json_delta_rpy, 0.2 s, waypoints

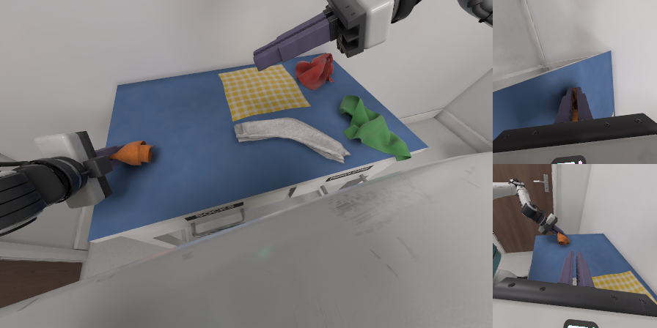R 427 -150 983, 31 84 -45, 94 -35 0, 8. L 482 201 784, 75 -11 -65, 64 -9 76, 10. Base. Head -19 58. Camera 135 -22 1137, 50 -17 -85, -32 -95 0

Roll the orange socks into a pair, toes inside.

{"right": {"position": {"x": -0.1, "y": 0.2, "z": 0.1}, "rotation": {"roll": 0.1, "pitch": 0.1, "yaw": 0.0}, "grip": 0.07}, "left": {"position": {"x": 2.1, "y": 0.3, "z": 3.0}, "rotation": {"roll": -0.1, "pitch": -0.4, "yaw": 0.0}, "grip": 0.24}, "base": {"forward": -0.1, "left": 0.0, "turn_left": 0.0}}
